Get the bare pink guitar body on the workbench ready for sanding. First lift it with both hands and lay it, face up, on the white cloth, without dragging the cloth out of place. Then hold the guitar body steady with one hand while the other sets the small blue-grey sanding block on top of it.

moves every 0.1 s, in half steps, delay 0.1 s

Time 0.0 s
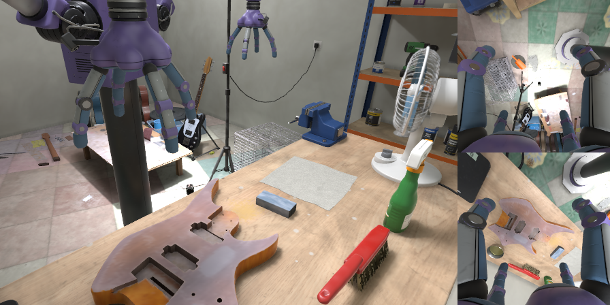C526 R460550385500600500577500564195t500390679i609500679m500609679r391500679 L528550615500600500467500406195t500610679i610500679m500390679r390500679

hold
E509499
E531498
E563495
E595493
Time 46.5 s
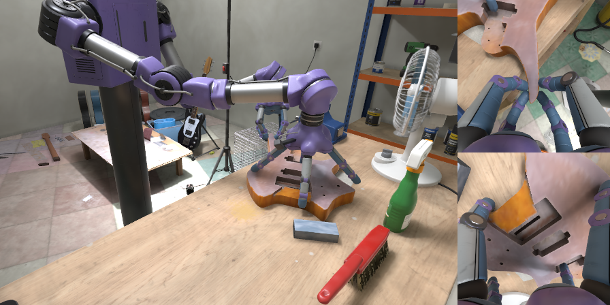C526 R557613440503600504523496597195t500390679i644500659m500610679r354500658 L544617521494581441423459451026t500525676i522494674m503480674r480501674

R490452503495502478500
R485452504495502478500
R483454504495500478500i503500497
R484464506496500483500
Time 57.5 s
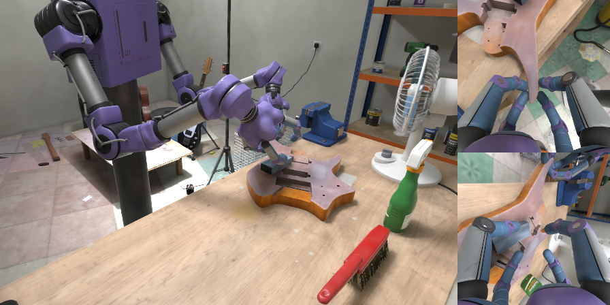C526 R540592458558567547581447475080t500447679i547500677m500547677r446501679 L544617521494581441423459452027t500526676i522494674m504479674r480501674

R442454452i504500501 L499496498t500514502i516504503m498484503r482499503
R443464453m500502500 L500494500t500517502i517505504m497483504r481499504
R451472460 L500484500t500510502m498486504r485499504
R458478465m500501500 L500468500i507503502
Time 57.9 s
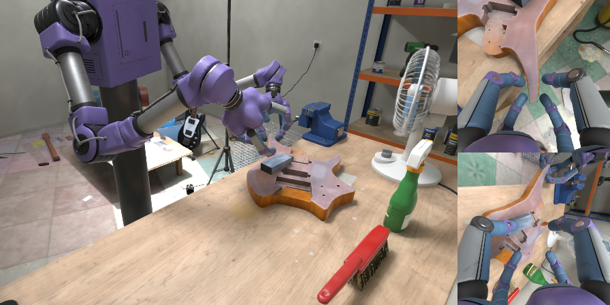C526 R527580448558567547581447475088t500446679i554500679m500554679r445500679 L544616521494581441423459452060t500542678i537497677m501463677r463501677

R466482471 L501452504m499496501
R475486476 L501440507r498500501
R487492487 L501436514
L503436519
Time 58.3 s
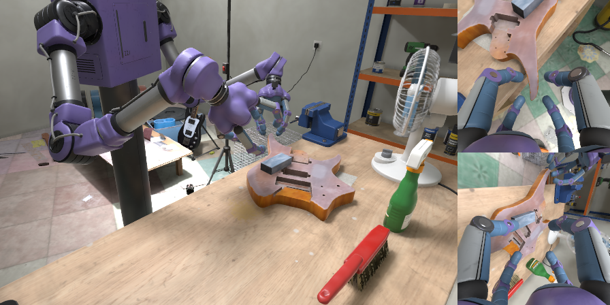C526 R521577442558567547581447475088t500446679i554500679m500554679r445500679 L544606522494581441423459451065t500543679i542499678m500458678r458500679

L504444520
R500500500 L503450516
L501462514
L502470512
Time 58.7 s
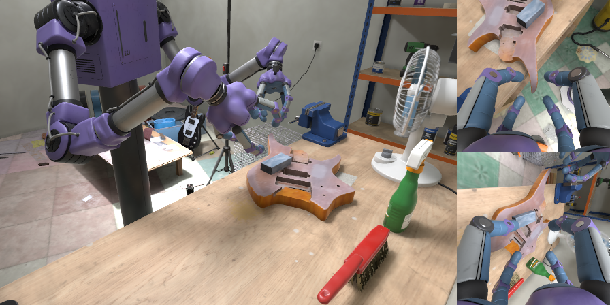C526 R520576442558567547581447475088t500446679i554500679m500554679r445500679 L545594526494581441423459451066t500543679i542499678m500458678r458500679

L501482507
hold
hold
hold
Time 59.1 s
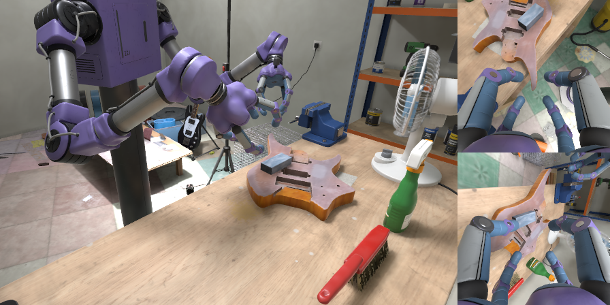C526 R520576442558567547581447475088t500446679i554500679m500554679r445500679 L545590527494581441423459451066t500543679i542499678m500458678r458500679

hold
hold
hold
hold
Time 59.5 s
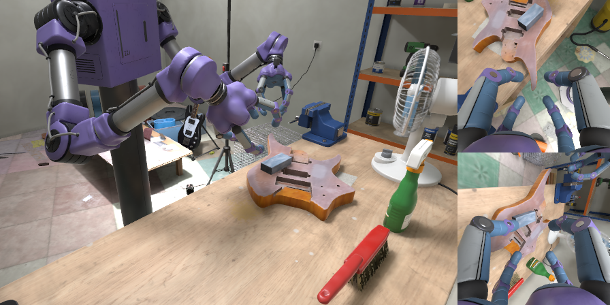C526 R520576442558567547581447475088t500446679i554500679m500554679r445500679 L545590527494581441423459451066t500543679i542499678m500458678r458500679

hold
hold
hold
hold
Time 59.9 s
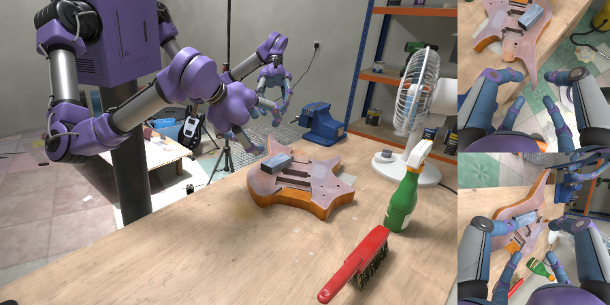C526 R520576442558567547581447475088t500446679i554500679m500554679r445500679 L545590527494581441423459451066t500543679i542499678m500458678r458500679

done
